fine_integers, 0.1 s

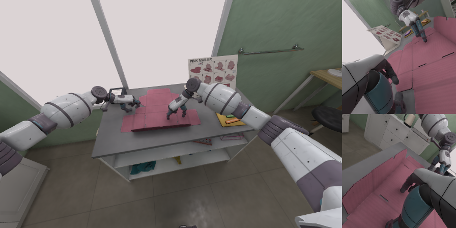R 711 -117 22, 0 0 -100, -13 99 0, 59, tips 27 5 153, 22 114 154, 8 54 92. L 826 181 19, 12 -23 -97, -30 92 -26, 11, tips 24 -36 133, 26 -80 135, 8 -54 93. Base. Head -8 49. Camera 199 -10 637, 66 -9 -75, -14 -99 0
71147,-11741,2153,2030,-31341,13,5870,2679,501,15283,2158,11392,15385,839,5431,9187,82631,18098,1929,-4818,29939,-3821,1076,2406,-3613,13334,2622,-8047,13508,838,-5411,9269,0,0,0,-1384,8509

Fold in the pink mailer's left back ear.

71216,-11948,253,2053,-31320,-31,5575,2141,620,15302,2159,10898,15447,841,5433,9201,83353,17583,629,-4301,30059,-3848,1032,2429,-3646,13330,2632,-8047,13519,868,-5401,9262,0,0,0,-1387,8508
